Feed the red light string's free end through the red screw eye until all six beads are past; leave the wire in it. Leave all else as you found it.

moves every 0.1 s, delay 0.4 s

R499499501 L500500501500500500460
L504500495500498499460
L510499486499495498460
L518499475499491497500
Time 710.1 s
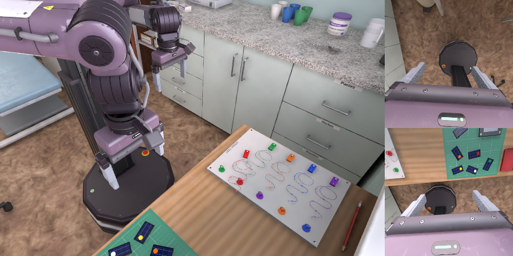C543 R473608330500600500432500427110e402526327 L484621433500600500432500427110e437584508

L524499465498488495460
L528499459498487494460
L529499458498486494460
L529498458498485494460
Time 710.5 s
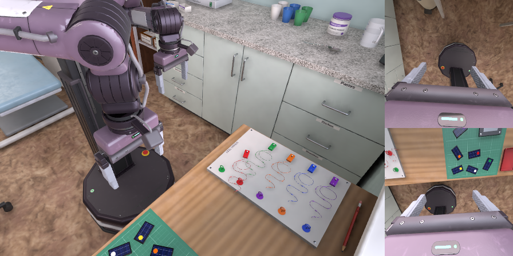C543 R473608330500600500432500427110e402526327 L488621427502600499438501422090e443587503

L529498459497486494465
L529498459497486494500
L528498459497486494500
L528498459497486494500
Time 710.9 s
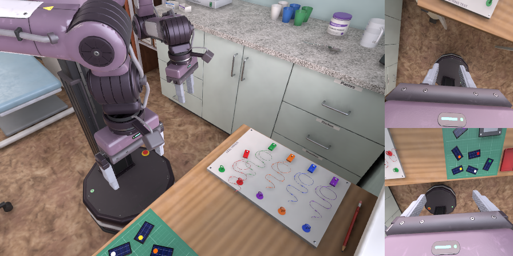C543 R473608330500600500432500427110e402526327 L502621405513599499458504409026e461592489

L529498459497486495500
L529498458497486495500
L528498459498486494500
L528498459498486494500
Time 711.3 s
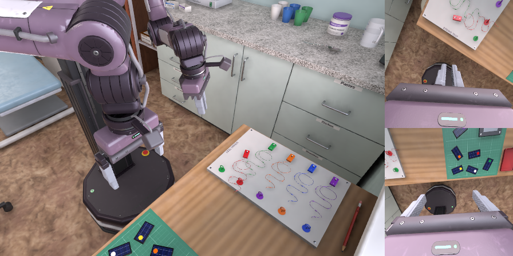C543 R473608330500600500432500427110e402526327 L514621389521598499477504403012e477590474

L527498459497486494500
L523500466497489495500
L516502477498492497500
L508503488498496498500
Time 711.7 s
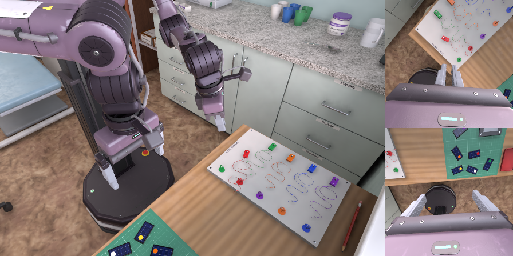C543 R473608330500600500432500427110e402526327 L528620368530595503502503400012e489582456

L502501496
hold
R500499502 L499499502500500500500
hold
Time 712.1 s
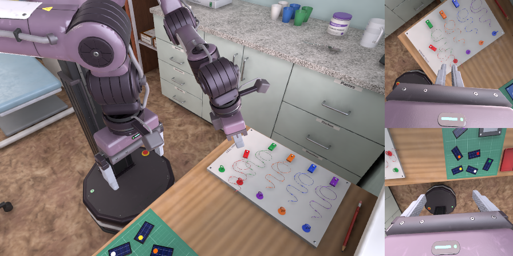C543 R473608330500600500432500427110e402526327 L534621359534594505512500401012e493574445

hold
R500502502 L500502501
R500507502e503508501 L500507502e500506497
R499514502e503516501 L500514502e501515498
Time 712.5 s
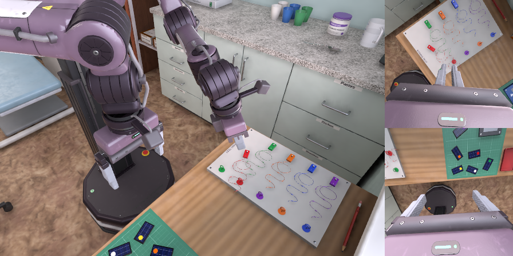C543 R473608330500600500432500427110e402526327 L534621359534594505513500401012e493574445

R499520501e503522501 L500521502e501520498
R500525501e503524501 L500525501e500520497
R500526501e503525501 L500526501e499520497
R500523502e503524501 L499523501e499520497
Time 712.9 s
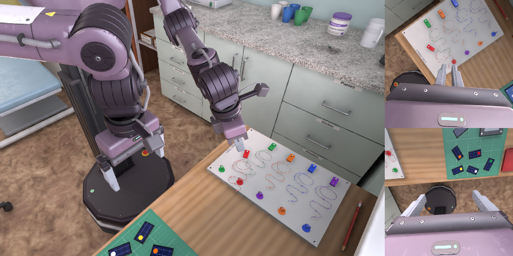C543 R473612330500600500432500427110e402529327 L534625359534594504512500401012e493578445

R500519502e503522501 L499519502e500519498
R500519502e503520501 L500519502e500518498
R500519502e503520501 L500519502e500518497
R500519501e503520501 L500519501e500518497
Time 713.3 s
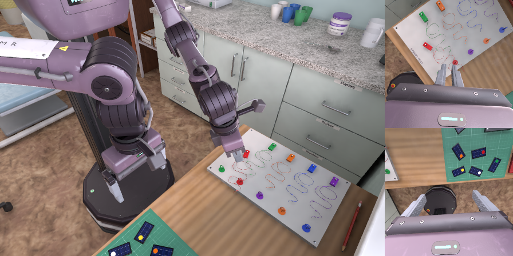C543 R473623330500600500432500427110e402540327 L534636359534594505512500401012e492588445

R499518501e503521501 L500518501e500519498
R499515501e502520500 L500515502e501519498
R500509502e502514500 L500509502e501514498
R500502502
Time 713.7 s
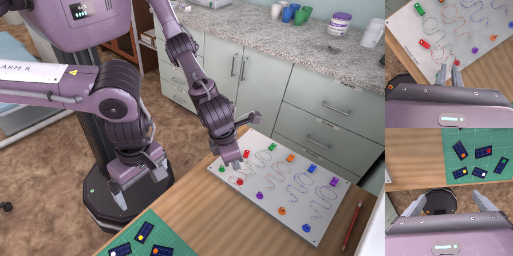C543 R473633330500600500432500427110e402548327 L534646359534594504512500401012e492597445

hold
hold
hold
hold
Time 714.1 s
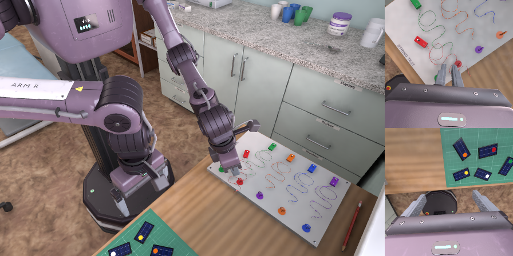C543 R473636330500600500432500427110e402554327 L535649359534594504512500401012e493603445

L500505501500501500500
L501509501499503500500
L501510501499503500500
L501508501500502500500
L500507501
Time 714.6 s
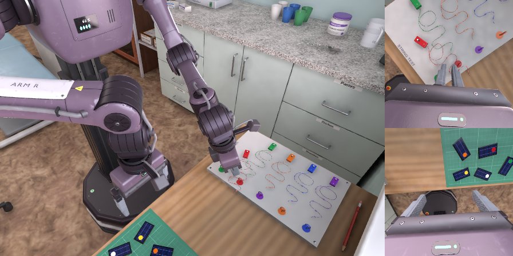C543 R473636330500600500432500427110e402554327 L535650359534594504512500401012e493603445

L500506501
hold
hold
hold
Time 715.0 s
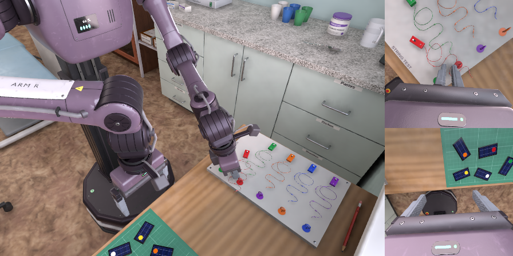C543 R473636330500600500432500427110e402554327 L535654358534594503509500400012e492603445

L500502501500500500488
hold
hold
hold
hold
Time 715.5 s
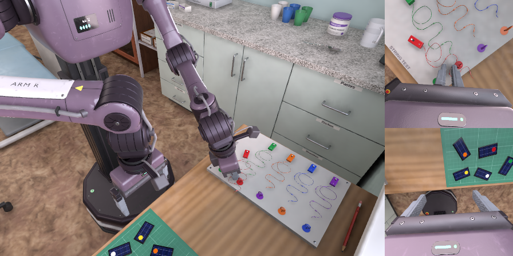C543 R473636330500600500432500427110e402554327 L535655358534594503508500400012e492603445

hold
L499502503
L497499505500504500500
L494497509500508501500
L493496514500510501500
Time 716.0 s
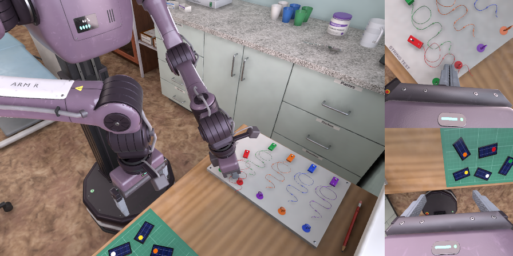C543 R473637330500600500432500427110e402554327 L535655358534594503508500400001e492603445

L496496517500510500500
L503498519500507500500
L512499521500503500500
L516500521
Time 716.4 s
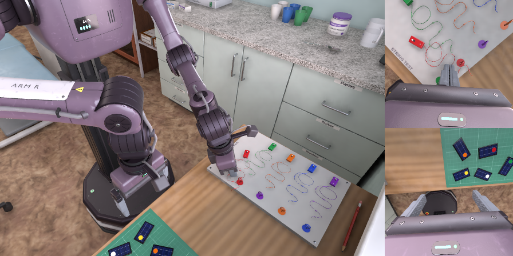C543 R473637330500600500432500427110e402554327 L533654361534594500499500400001e492607450

L518499521500501500500
L517496516500503500500
L515493508500506500500
L513494496500510500500
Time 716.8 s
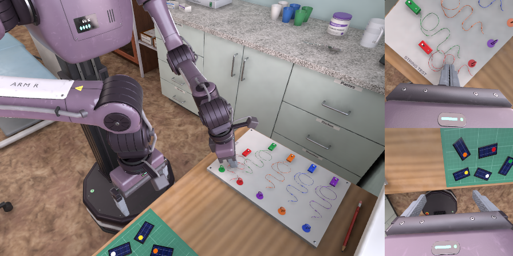C543 R473636330500600500432500427110e402554327 L537654370534594497492500400001e492610458

L512496488500513500500
L508502488500509500500
L505507493
L502506498
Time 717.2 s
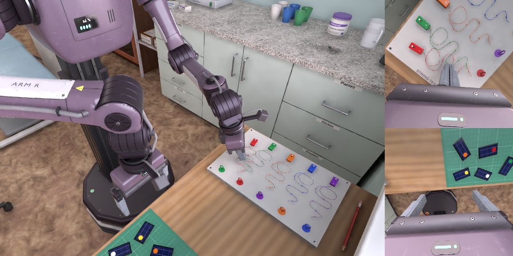C543 R473636330500600500432500427110e402554327 L544652373533594494482500402001e492610460

hold
hold
hold
hold
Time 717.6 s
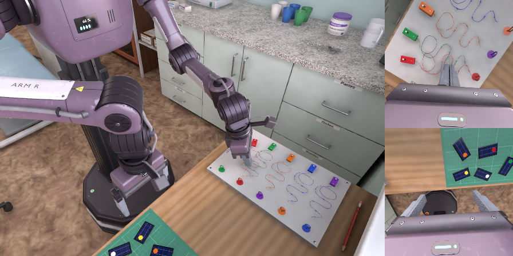C543 R473637330500600500432500427110e402554327 L547654369532594492474500403001e493609457

hold
L499499502
L499499502499501500500
hold
L500499502500500500500
L500499501
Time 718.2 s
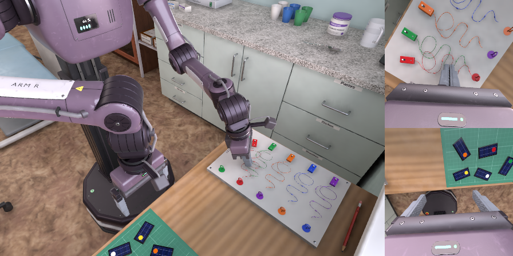C543 R473637330500600500432500427110e402554327 L547654369533594491475500403001e493609457

L499499499
L497498496
L496497494
L495498495
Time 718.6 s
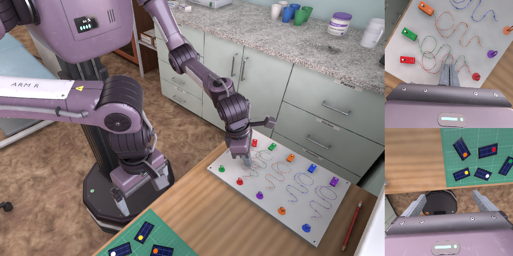C543 R473636330500600500432500427110e402554327 L547654369532594491474500403001e493609457

L494498496
L493498497
L492498498
L491498498
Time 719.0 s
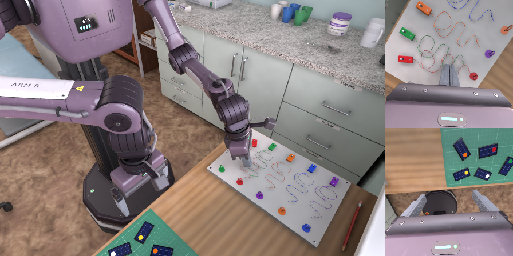C543 R473637330500600500432500427110e402554327 L545653366533594491474500403001e493608456

L491498499
L491498500
L492498500
L492498499
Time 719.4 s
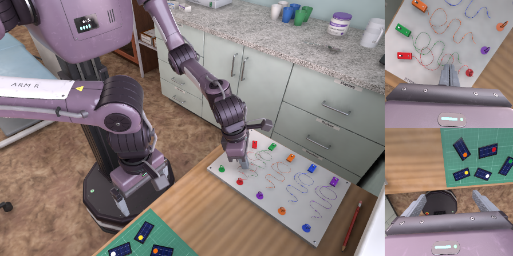C543 R473637330500600500432500427110e402554327 L542653365532594491474500403001e493609455

L493498497
L495498495
L497499495
hold
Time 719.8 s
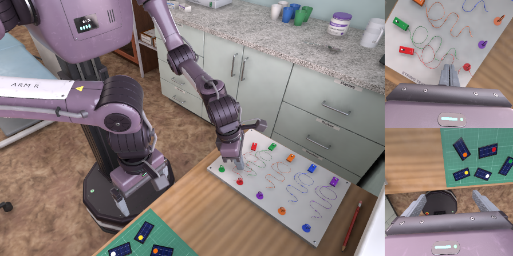C543 R473637330500600500432500427110e402554327 L539652364533594491474500403001e492609455

L500499501
L503499504
L503499505
hold
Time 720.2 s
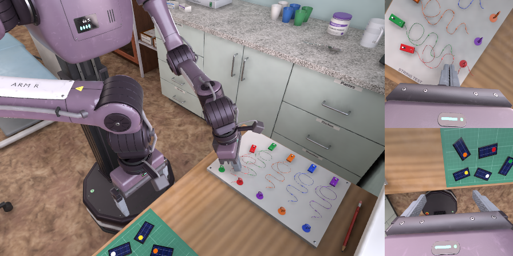C543 R473637330500600500432500427110e402554327 L537652362533594491474500403001e492608453

hold
hold
R500499501499495500460e505496501 L500499501500500500511
R501499501498490500460e507489501
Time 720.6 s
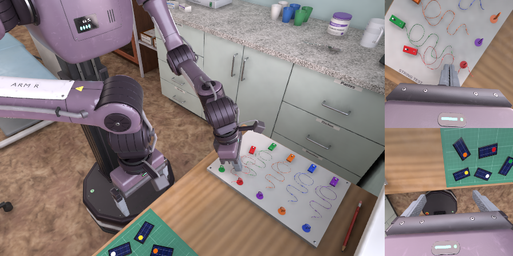C543 R473636330500600500432500427110e402554327 L538652363532594491474500403001e492609454

R503499502497486500460e509483501
R504499502496483499500e509482501 L500500502e501502497
R505498503496481500460e509487501
R505498503497481500460e508492501 L500497501
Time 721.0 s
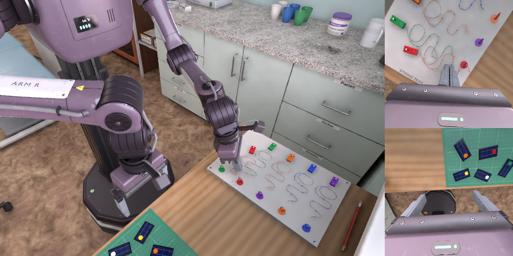C543 R474637330500600499437499422110e403552327 L538652363532594491474500403001e492608454

R506499504497481500460 L499491501
R508499504496482500460 L500482502
R510500505496482500460 L502480506
R512499506496481499460 L506481513
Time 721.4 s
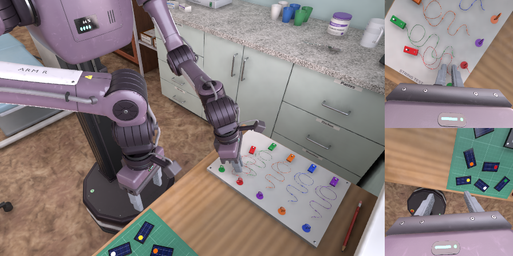C543 R476636331501600494461495408070e405546328 L538652363532594491474500403012e492609454

R517499509497481499468 L512484526
R521499511497482500500 L518485537
R528499513496482500500 L521486542
R533500515496481500500 L522485543
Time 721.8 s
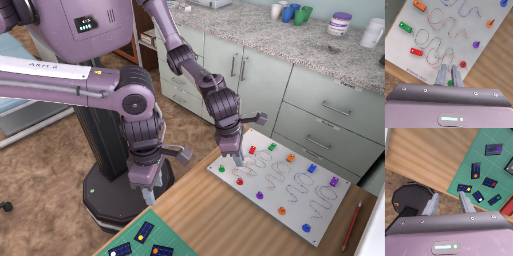C543 R480636332504599489488489401033e409545329 L539644365532594491474500403012e492609455

R539503518496481500500 L522485543
R543505520496482499500e539502525 L521486542
R546507522496482499500e540503529 L521486542
R547509523496481499500e541506535 L520486540
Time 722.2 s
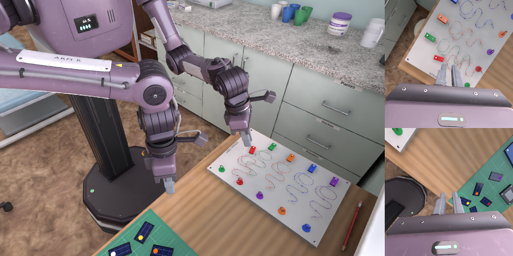C543 R492637337507599486517485403015e419544333 L548637382532594490474499404012e489613464

R547512523497481500500 L516488533e497502501
R546513521497482500500 L511491523e499502499
R539513518497482499500 L505495512e502501499
R531510514497483499500 Le503499500
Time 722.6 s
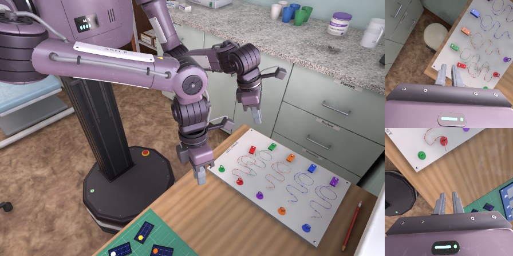C543 R513640346512598483543479412015e436545346 L558632400532594490474499403012e486615469

R521507509497487499500
R512504506498492499500
R504501503499496499500
hold
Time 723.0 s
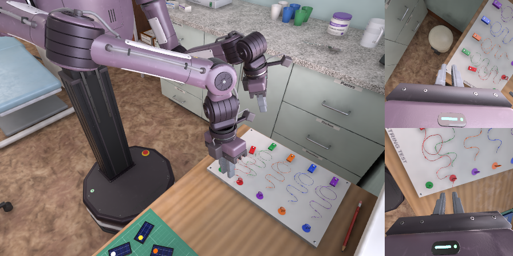C543 R531646354516597483566476428015e450551364 L562629407532594490474499403012e485616469

hold
R498499500
hold
hold
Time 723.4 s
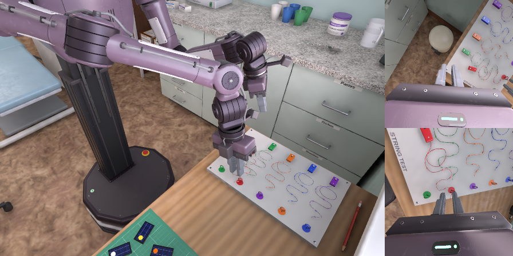C543 R535647356518597482571474434015e452553368 L561629407532594491474500403012e485616469

L498499499
hold
hold
hold
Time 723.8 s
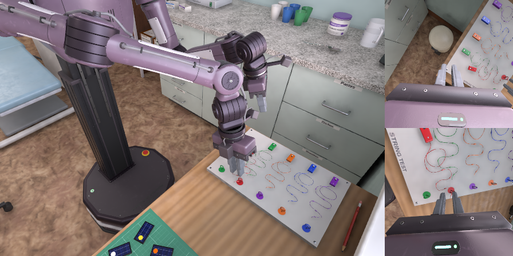C543 R535647356519597482571474434015e452553368 L561629407532594491474500403012e485616469

R493500494
R490501489
R490502487
R492505489501500500500
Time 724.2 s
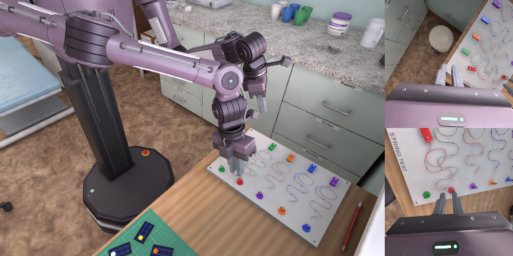C543 R535647356519597482571474434015e452553368 L561629406532594491474500403012e485616469

R496509493
R499511497
R500510499
R500509499
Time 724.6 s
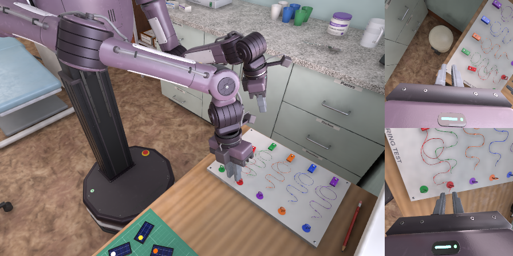C543 R532649350518597483571475434015e450553364 L561629406532594491474500403012e485616469

R499505499
hold
hold
hold
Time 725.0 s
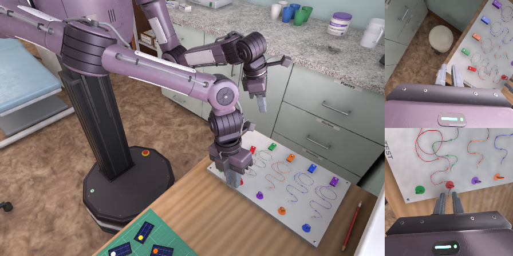C543 R533654350518597483571475434015e451557367 L561629406532594491474499403012e485616469

hold
R496498500
R495498500
hold
hold
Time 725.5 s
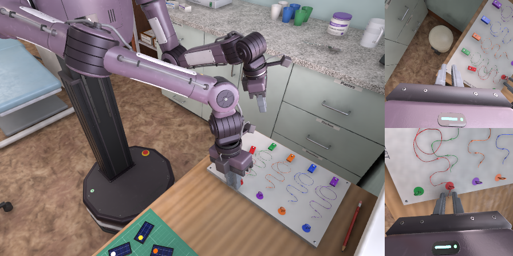C543 R533654349518597483571475434015e451558367 L561629406532594491474500403012e485616469

hold
R497499501500500500485
hold
hold
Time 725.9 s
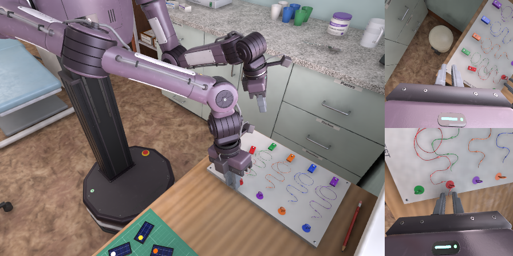C543 R532654349518597483571475434015e450557366 L561629406532594491474500403012e485616469

hold
R497499499
R494499495501500501500
R490498491
R487498488501500501500
R486498486502500502500
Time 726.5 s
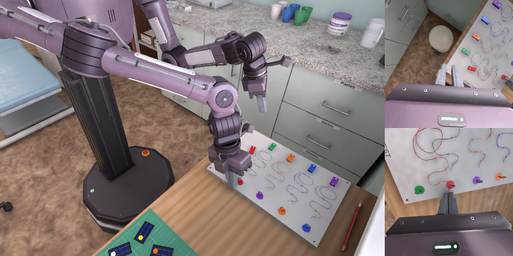C543 R532654349518597483571475434001e450557366 L561629406532594491474500403012e485616469

R483499483503500503500
R480499479502500503500
R478499478502500503500
R478499477503500503500
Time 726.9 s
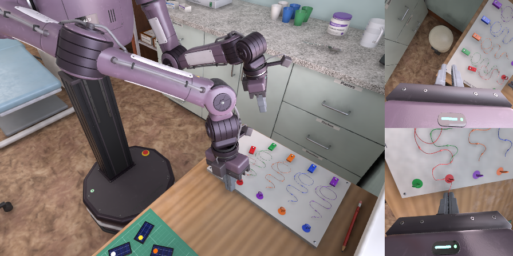C543 R528654345516597485571477433001e448556361 L561629406532594491474500403012e485616469

R478500477503500503500e493499491
R478500478503500503500e493499492
R478500478503500503500e494500493
R478499478503500503500e496501495
